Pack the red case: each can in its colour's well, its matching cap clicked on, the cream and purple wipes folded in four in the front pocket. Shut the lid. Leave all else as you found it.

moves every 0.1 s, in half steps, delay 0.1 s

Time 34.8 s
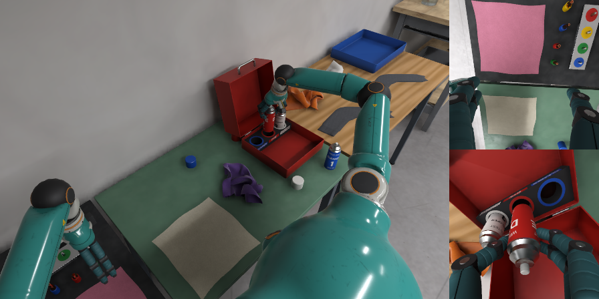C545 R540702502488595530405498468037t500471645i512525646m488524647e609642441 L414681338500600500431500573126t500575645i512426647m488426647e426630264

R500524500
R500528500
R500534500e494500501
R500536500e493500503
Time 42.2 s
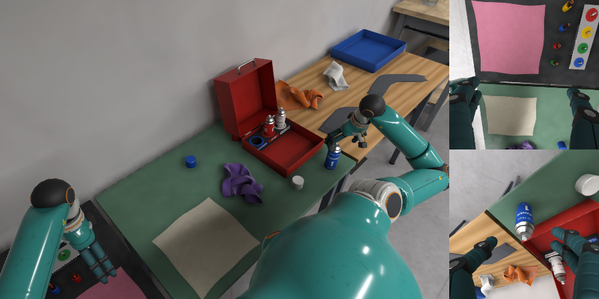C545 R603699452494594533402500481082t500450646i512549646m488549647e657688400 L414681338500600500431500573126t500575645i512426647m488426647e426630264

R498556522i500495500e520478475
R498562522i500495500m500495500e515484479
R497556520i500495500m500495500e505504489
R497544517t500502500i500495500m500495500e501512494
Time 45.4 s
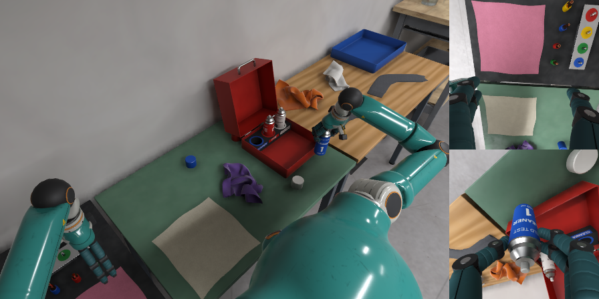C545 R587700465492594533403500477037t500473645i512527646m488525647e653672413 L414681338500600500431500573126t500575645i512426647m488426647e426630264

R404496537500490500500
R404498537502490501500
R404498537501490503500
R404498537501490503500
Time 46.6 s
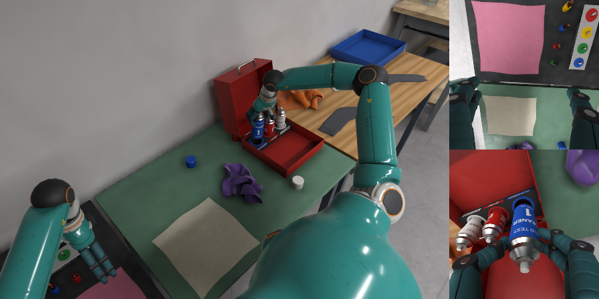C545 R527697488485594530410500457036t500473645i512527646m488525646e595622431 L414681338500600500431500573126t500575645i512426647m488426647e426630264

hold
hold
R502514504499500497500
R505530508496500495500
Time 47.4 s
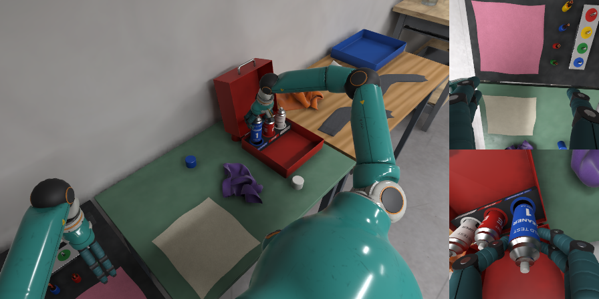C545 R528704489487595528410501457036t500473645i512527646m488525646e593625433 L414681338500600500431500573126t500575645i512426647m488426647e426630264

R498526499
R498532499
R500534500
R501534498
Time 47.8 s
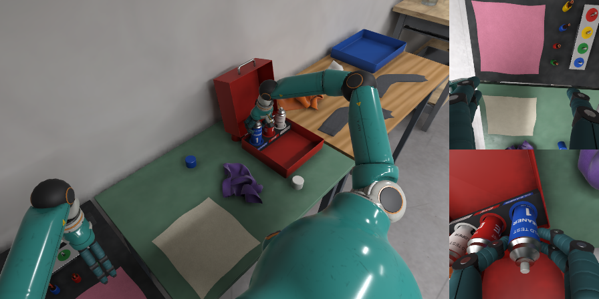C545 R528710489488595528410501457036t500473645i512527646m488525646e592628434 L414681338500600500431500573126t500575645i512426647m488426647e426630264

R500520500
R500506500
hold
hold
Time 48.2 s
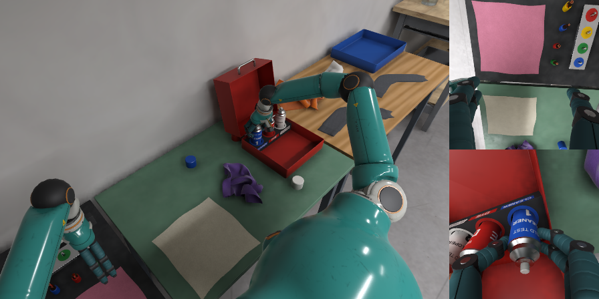C545 R528715489487595528410501457036t500472645i512527646m488525646e590629434 L415681338500600500431500573126t500575645i512426647m488426647e426630264

R500500500
hold
hold
hold
R500500500
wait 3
Rt500521493i500483495m500483495 Lt500499500i500501500m500501500
Rt500510497i500491498m500492498 Lt500491500i500509500m500509500
Rt500499500i500500501m500500501 Lt500488500i500512500m500512500
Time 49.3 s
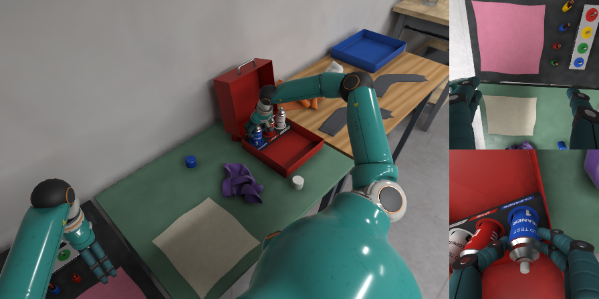C545 R528714489488595528410501457037t500472645i512527646m488525646e591629434 L415681338500600500431500573126t500574646i512427647m488427647e426630264

Rt500498500i500502500m500502500 Lt500489500i500511500m500511500
Rt500498500i500503500m500503500 Lt500492500i500511500m500511500
Rt500497500i500504500m500504500 Lt500493500i500511500m500511500
Rt500492500i500509500m500510500 Lt500494500i500511500m500511500
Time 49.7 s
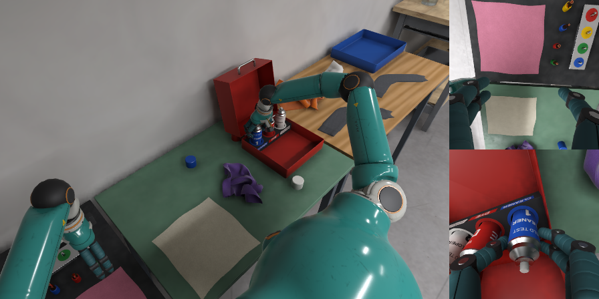C545 R528714489487595528410501457042t500469645i512529646m488527647e591629434 L414681338500600500431500573101t500561646i512442647m488442647e426630264

Rt500484500i500516500m500518500 Lt500494500i500511500m500511500
Rt500483500i500517500m500519500 Lt500494500i500511500m500511500
Lt500493500i500511500m500511500
Lt500492500i500511500m500511500
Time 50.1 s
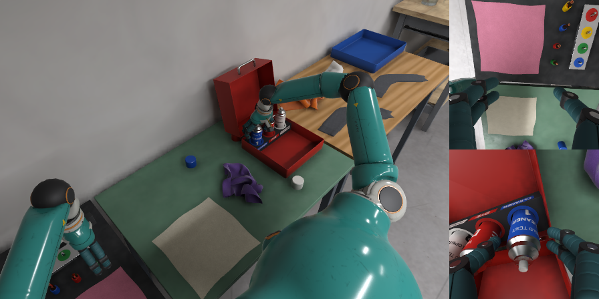C545 R528714489487595528410501457075t500453645i512545647m488545647e591629434 L414681338500600500431500573081t500553646i512455647m488455647e426630264

Lt500491500i500512500m500512500
Rt500498500 Lt500491500i500512500m500512500
Lt500491500i500505500m500505500
Lt500490500i500505500m500505500
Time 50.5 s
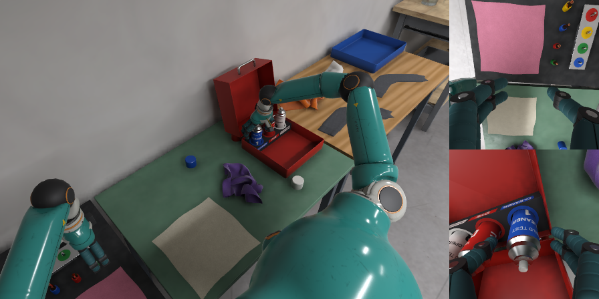C545 R528714489487595528410501457082t500450645i512548647m488549647e591629434 L414681338500600500431500573057t500543646i512469647m488469647e426630264

Lt500489500
Lt500497499i500504499m500504499
Lt500490498i500510498m500510498
Lt500496499i500502499m500502499
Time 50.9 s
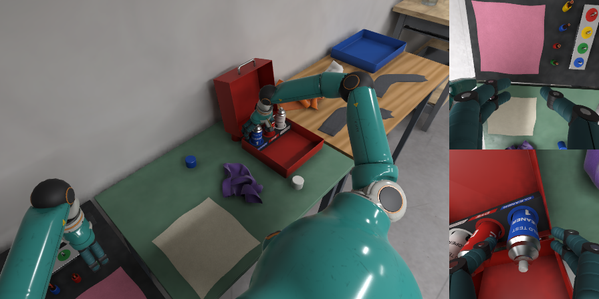C545 R528714489488595528410501457082t500450645i512548647m488549647e591629434 L414681338500600500431500573044t500533646i512473647m488473647e426630264

Lt500489498i500505499m500505499
Rt500500501 Lt500500501i500495501m500495501
R500488500
R499468502
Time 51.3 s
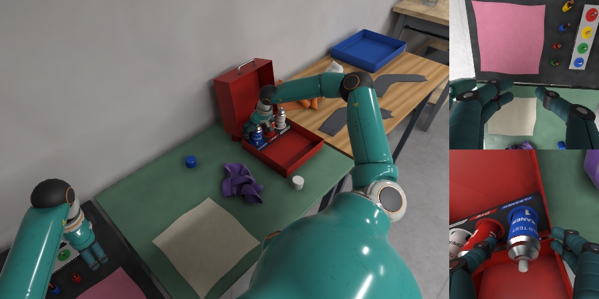C545 R528714489488595528410501457082t500449646i512548647m488549647e591629434 L414681338500600500431500573034t500526645i512475646m488475646e426630264

R499440502
R500414500t500500499
R515424483502490501500
R540460459502476504500
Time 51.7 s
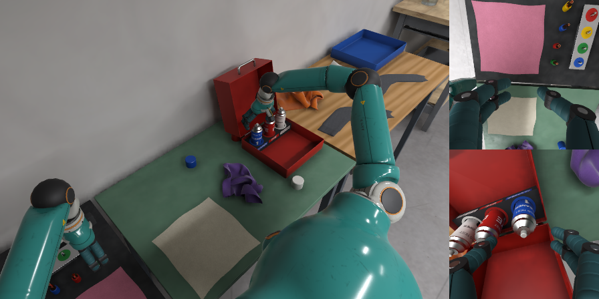C545 R528700489487595528410500456082t500450646i512548647m488549647e593625432 L414681338500600500431500573039t500529646i512472647m488472647e426630264

R554494442503468507500e618526491
R557512434503464507500
R557522434503464507500
R554526435504464509500
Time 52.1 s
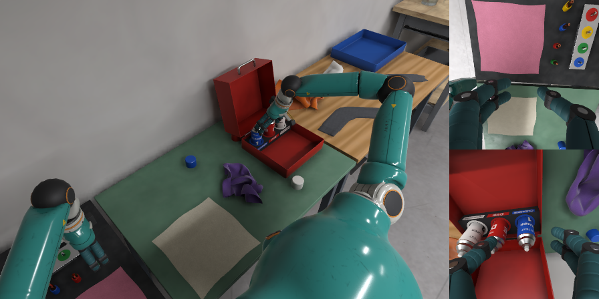C545 R540699476476593527424498435082t500450645i512548647m488549647e616629430 L415681338500600500431500573039t500529646i512472647m488472647e426630264

R554530435503464507500
R554532435503464507500
R555532437503464507500e588600453
R555532437502464508500e575592443
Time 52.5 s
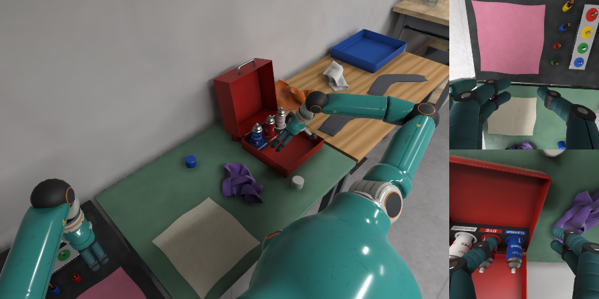C545 R551705461463590521445497417082t500450645i512548647m488549647e640650424 L415681338500600500431500573039t500529646i512472647m488472647e426630264

R556532436503464507500e567582433
R554530435503464507500
R553530436505464508500
R555532437505464508500
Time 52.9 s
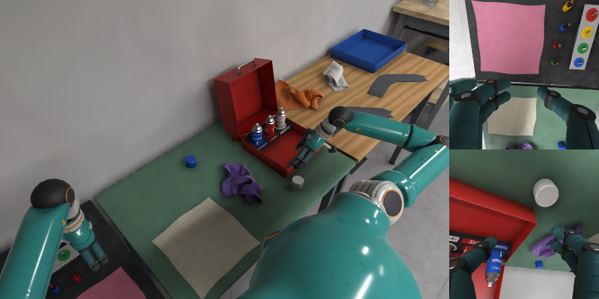C545 R563712447453587513470498405082t500450645i512548647m488549647e655669409 L414681338500600500431500573039t500529646i512472647m488472647e426631264

R550528441503466507500
R542524451501472506500
R526516469501482503500
R510506487500492500500
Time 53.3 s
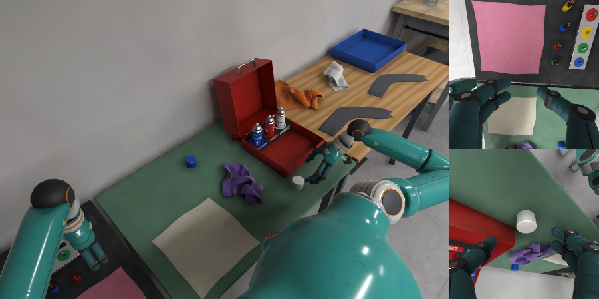C545 R573718435447585504492500400082t500450645i512548647m488549647e664681391 L415681338500600500431500573039t500529646i512472647m488472647e426631264

hold
hold
R497504501t500501500i500499500
R490516501t500505500i500495500m500496500
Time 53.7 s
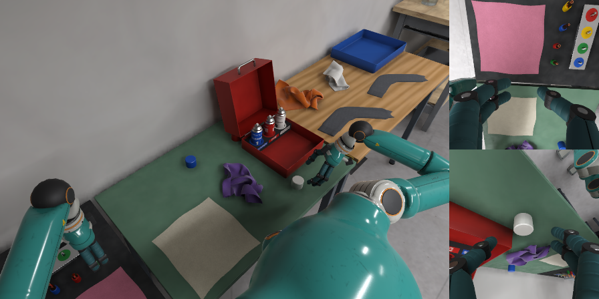C545 R574719434447585503494500400082t500450645i512548647m488549647e664682389 L414681338500600500431500573039t500529646i512472647m488472647e426631264

R480532502
R472546504t500504500i500495500m500496500
R466552505t500502500i500495500m500496500
R469546505t500502500i500495500m500495500
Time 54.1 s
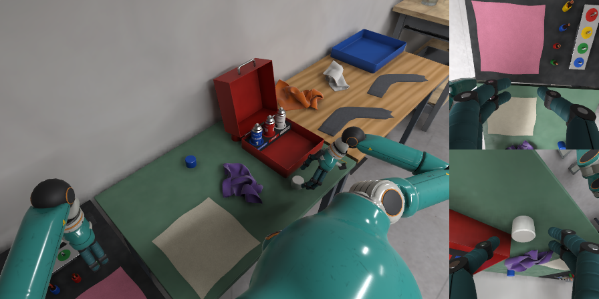C545 R569727435447585503494500400073t500454645i512543647m488545647e663683392 L414681338500600500431500573039t500529646i512472647m488472647e426631264

R477536503t500502500i500495500
R488520500t500505500i500495500m500495500
R497506501t500505500i500495500m500495500
R500500500t500505500i500495500m500495500
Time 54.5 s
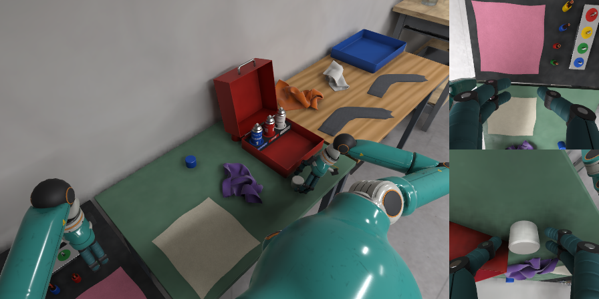C545 R564733435447585503494500400064t500458645i512538647m488540647e660685396 L414681338500600500431500573039t500529646i512472647m488472647e426631264

Rt500505500i500495500m500495500
Rt500505500i500495500m500495500
Rt500505500i500495500m500495500
Rt500505500i500495500m500495500
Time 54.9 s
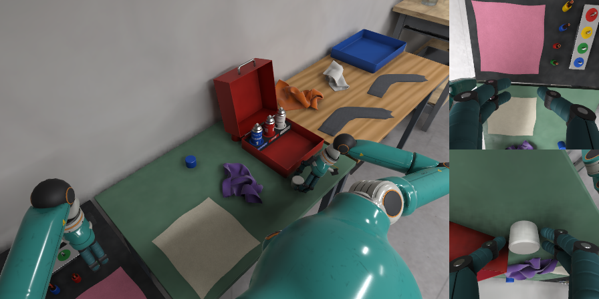C545 R564733435447585503494500400053t500464645i512532647m488534647e660685396 L414681338500600500431500573039t500529646i512472647m488472647e426631264

Rt500505500i500495500m500494500
Rt500505500i500495500m500494500
Rt500505500i500495500m500494500
Rt500505500i500495500m500494500
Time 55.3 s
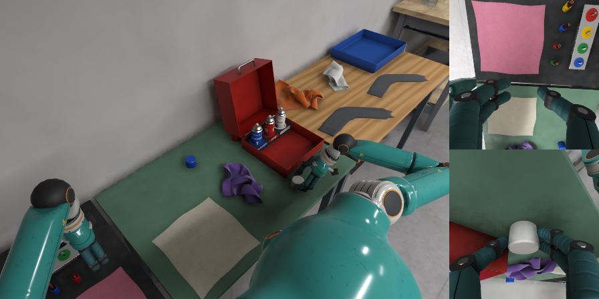C545 R564733435447585503494500400041t500469645i512527647m488528647e660685396 L414681338500600500431500573039t500529646i512472647m488472647e426631264

Rt500501500i500499500m500499500
Rt500508498i500493498m500493498
Rt500517495i500487496m500487496
Rt500524492i500482494m500482494
hold
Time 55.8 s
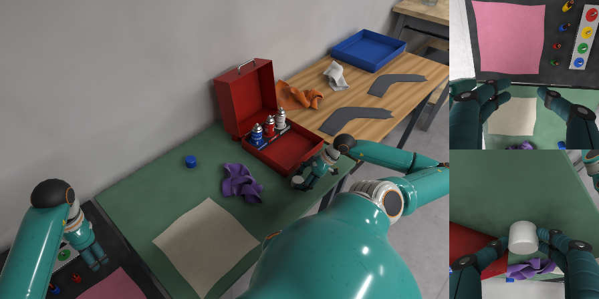C545 R564733435447585503494500400037t500471645i512525646m488525647e660685396 L414681338500600500431500573039t500529646i512472647m488472647e426631264

Ri500482494m500482494
hold
hold
R500480500m500483495
R499456502e503480507
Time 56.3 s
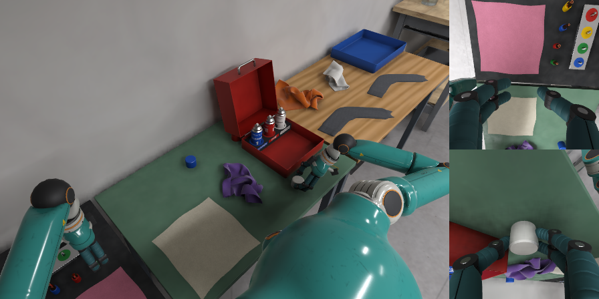C545 R564733435447585503494500400034t500473645i512524646m488524646e660685396 L414681338500600500431500573039t500529646i512472647m488472647e426631264

R498432503e502470513
R496418510500504500500
R495428532500516500500
R492450556500528500500
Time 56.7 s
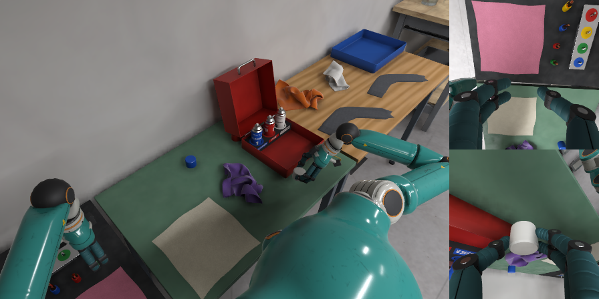C545 R564719437447585504492500400034t500473645i512524646m488524646e660680399 L415681338500600500431500573039t500529646i512472647m488472647e426630264

R490466569500534500500
R490474574500534500500
R490478574500534500500
R489478571502536501500
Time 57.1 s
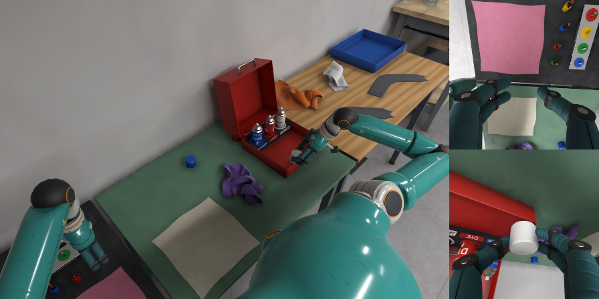C545 R563710451450585516469500405034t500473645i512524646m488524646e657674407 L414681338500600500431500573039t500529646i512472647m488472647e426630264

R491480572502536501500
R491478572500536500500
R489478571501536498500
R488478573503534499500
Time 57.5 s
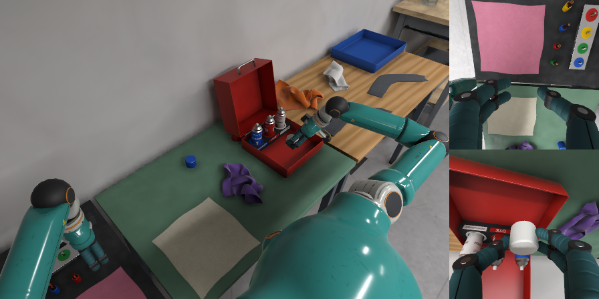C545 R560705467455585528445499417034t500473645i512524646m488524646e651667415 L415681338500600500431500573039t500529646i512472647m488472647e426630264

R490478574502534501500
R491478572502536501500
R489478571501536498500
R488478573501536498500
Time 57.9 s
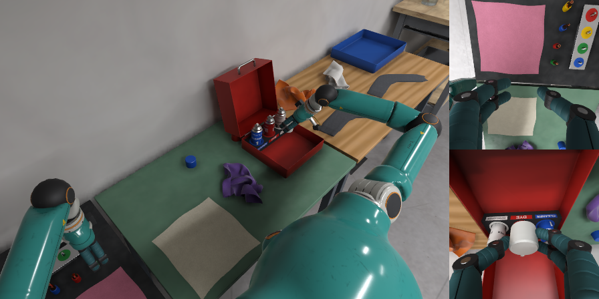C545 R558701484465585540425499434034t500473645i512524646m488524646e643656423 L415681338500600500431500573039t500529646i512472647m488472647e426630264

R488480573500536500500
R491480572502534501500
R491480572503534499500e418426515
R489482571501534498500e411440516
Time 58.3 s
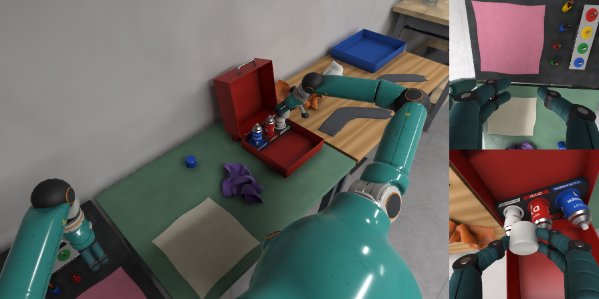C545 R556696500477585547410499457034t500473645i512524646m488524646e628637428 L414681338500600500431500573039t500529646i512472647m488472647e426630264

R489486559500528500500e421462515
R492490544502522501500
R497496524502512501500
hold
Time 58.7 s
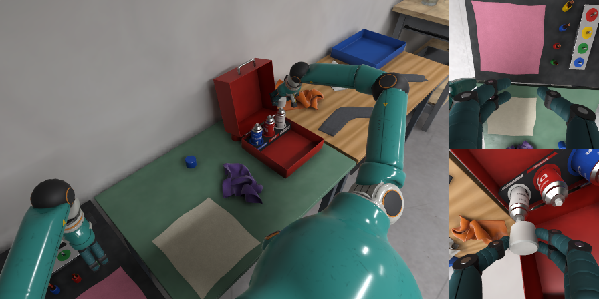C545 R554693513488585551402500478034t500473645i512524646m488524646e611627430 L414681338500600500431500573039t500529646i512472647m488472647e426631264

R500500500
hold
R500502500
R504516498
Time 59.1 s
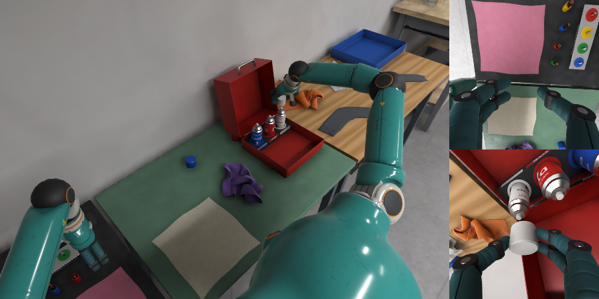C545 R554693514488585552402499479034t500473645i512524646m488524646e610627431 L415681338500600500431500573039t500529646i512472647m488472647e426630264

R508532498
R508538498
R506538499
R503536499
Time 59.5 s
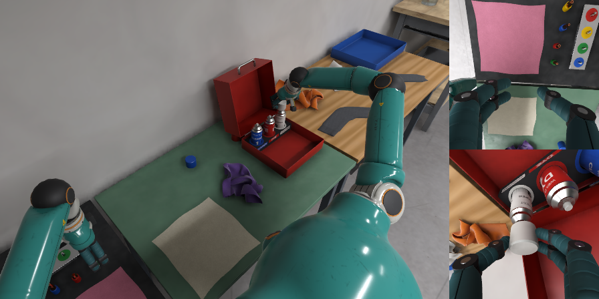C545 R556699514489585552402499479034t500473645i512524646m488524646e611628431 L415681338500600500431500573039t500529646i512472647m488472647e426630264

R500532500
R500524500
R501516498
R500512500
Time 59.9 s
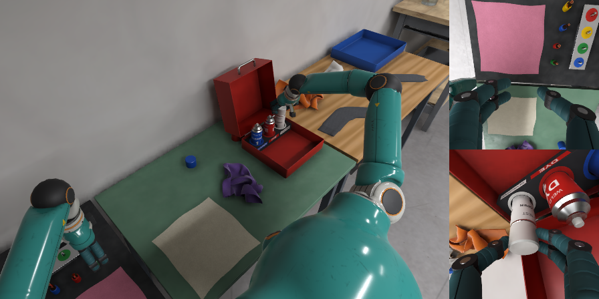C545 R556706514489585552402499479036t500472645i512524646m488525646e609629432 L414681338500600500431500573039t500529646i512472647m488472647e426630264

R500516500
Rt500523492i500483495m500483495
hold
hold
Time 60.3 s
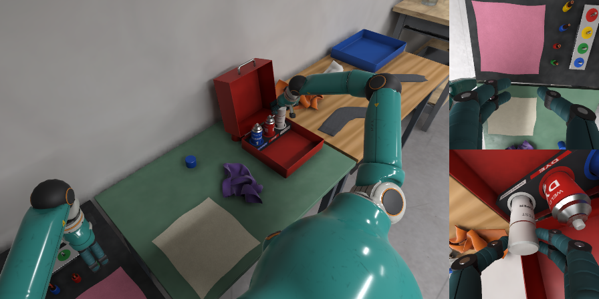C545 R556706514488584552402499479036t500471645i512524646m488525646e608629432 L415681338500600500431500573039t500529646i512472647m488472647e426630264

R499502502500500500500
hold
hold
hold
hold
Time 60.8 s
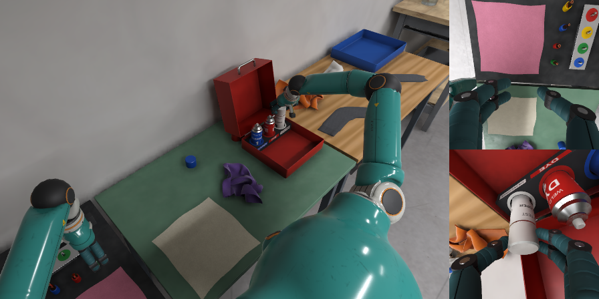C545 R556706514488584552402500479036t500471645i512524646m488525647e608629432 L415681338500600500431500573039t500529646i512472647m488472647e426631264

R500500500
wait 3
Rt500518494i500487496m500487496
Rt500506499i500496499m500495499
Rt500499500i500501500m500501500
Rt500498500i500502500m500502500
R499502502t500497500i500503500m500503500
Rt500497500i500504500m500504500
Rt500488500i500513500m500513500
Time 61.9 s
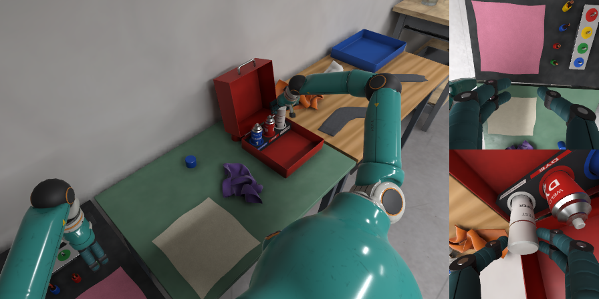C545 R556706514488584552402499479042t500468645i512527646m488527647e609629432 L415681338500600500431500573039t500529646i512472647m488472647e426630264

Rt500481500i500521500m500520500
Rt500484500
Rt500492500m500511499
hold
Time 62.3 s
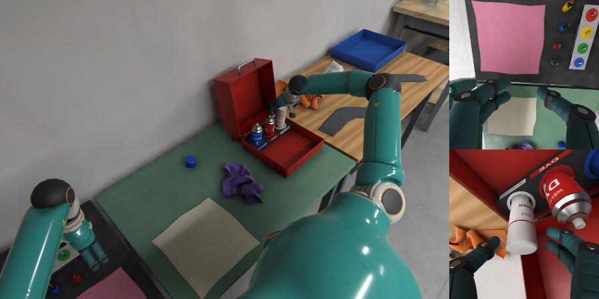C545 R555706514488584552402499479075t500452646i512544647m488544647e608629432 L414681338500600500431500573039t500529646i512472647m488472647e426630264

Ri500502500
Rm500501500
hold
R500498500
R501486498498500499500
R501470494
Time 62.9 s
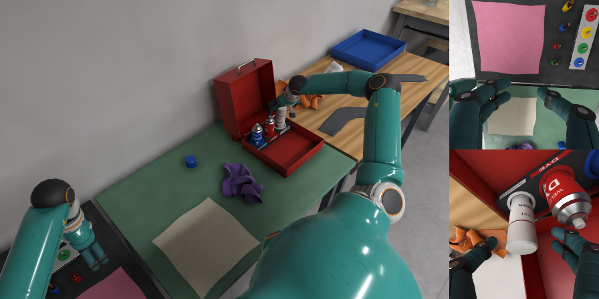C545 R555706514488584552402499479082t500450646i512549646m488549647e608629432 L414681338500600500431500573039t500529646i512472647m488472647e426630264

R499448483
R495432466
R487436441
R483448421
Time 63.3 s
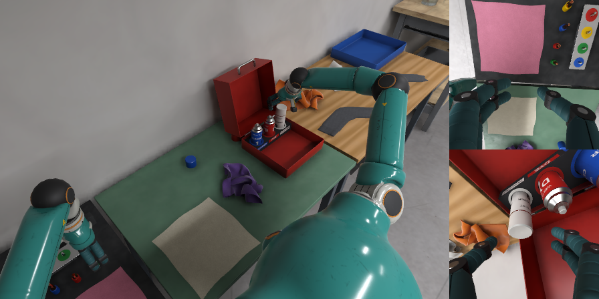C545 R555695510488585552402499479082t500450646i512549646m488549647e614627430 L414681338500600500431500573039t500529646i512472647m488472647e426630264

R480458415498498499500
R477464411497494498500e535518493
R474470409494490499500e526516495
R469474408494486499500e517510496
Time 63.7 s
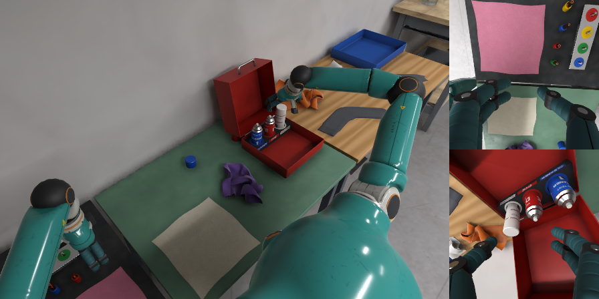C545 R551685491488585551403500477082t500450646i512549646m488549647e623629427 L414681338500600500431500573039t500529646i512472647m488472647e426630264

R468476407492482498500
R468478407490482496500
R468478410490482496500
R470480416492482498500
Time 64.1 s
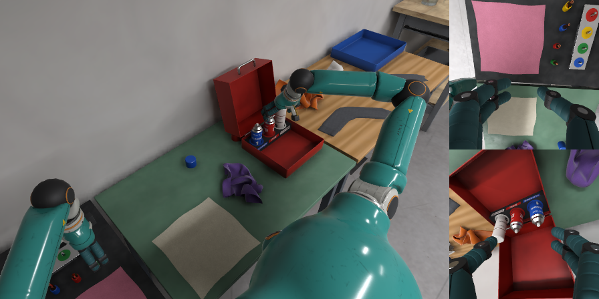C545 R544679471483587545406500465082t500450646i512549646m488549647e626630426 L414681338500600500431500573039t500529646i512472647m488472647e426631264

R475484430494484499500
R481490451494488499500
R490494475
R498498492
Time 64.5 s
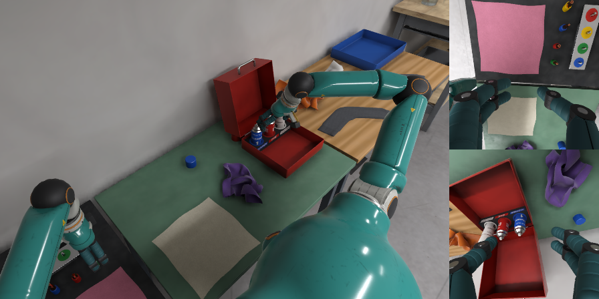C545 R538676455480590539411500454082t500450646i512549646m488549647e624626424 L414681338500600500431500573039t500529646i512472647m488472647e426631264

hold
hold
hold
hold
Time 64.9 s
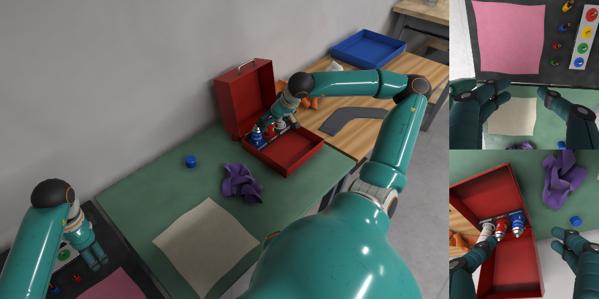C545 R538675454479590539411500454082t500450646i512549646m488549647e624626424 L415681338500600500431500573039t500529646i512472647m488472647e426631264

R502500504
R505500508499502502500
R507498511500504504500
R509498515499506506500
R512498519497506505500
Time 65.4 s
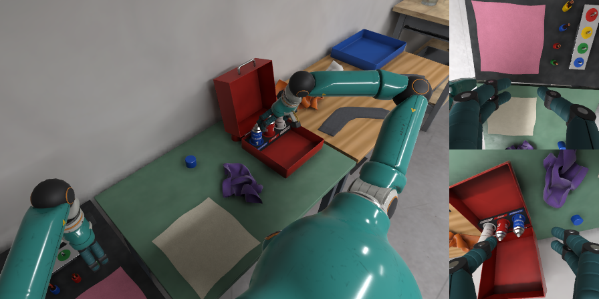C545 R539675456479590539411498455082t500450646i512549646m488549647e625628425 L414681338500600500431500573039t500529646i512472647m488472647e426631264

R512500522497506505500e512512500
R512502522496506507500e514514499
R511502523495506509500e515522502
R510506525494506510500e515530507
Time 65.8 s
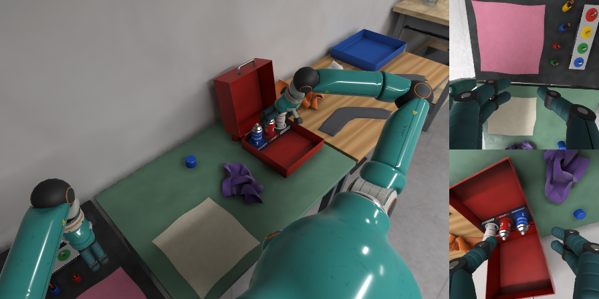C545 R542675460476590537409493459082t500450646i512549646m488549647e628631425 L414681338500600500431500573039t500529646i512472647m488472647e426631264

R509508524494506510500
R506512525492506509500
R501516524492504509500e503536514
R495518520491502511500e500546519
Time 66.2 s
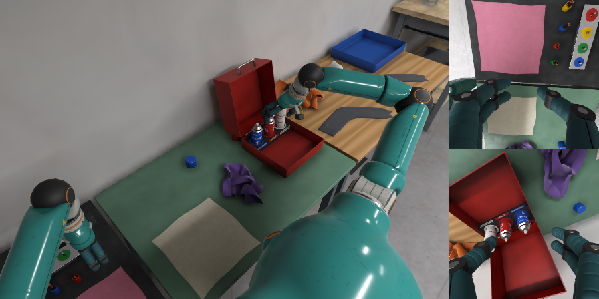C545 R543677465471590533408484464082t500450646i512549646m488549647e631638427 L415681338500600500431500573039t500529646i512472647m488472647e426630264

R486520519491500511500e494544522
R481524516490500508500e485540524
R471526513489498507500e480538525
R463528508489494507500e474540527
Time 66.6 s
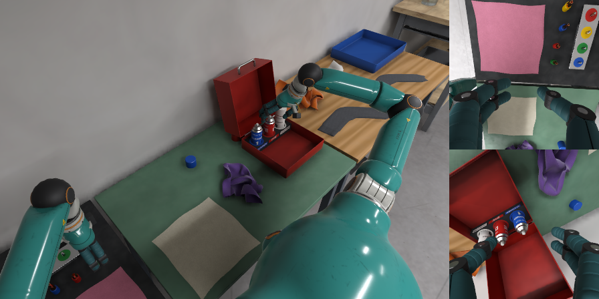C545 R540681469464590526410474465082t500450646i512549646m488549647e630647431 L415681338500600500431500573039t500529646i512472647m488472647e426630264

R456526503490492508500e467534527
R447526498491490506500e462528528
R440522494492488502500e454522528
R434520490494486501500e447518529
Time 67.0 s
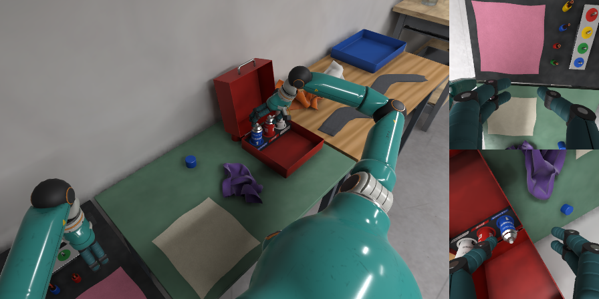C545 R530688470459590516413467462082t500450646i512549646m488549647e623655437 L415681338500600500431500573039t500529646i512472647m488472647e426631264

R431516486496484500500e444512527
R430514480497484498500e440506524
R429506478499482497500e438496521
R430506476502482497500e437492518
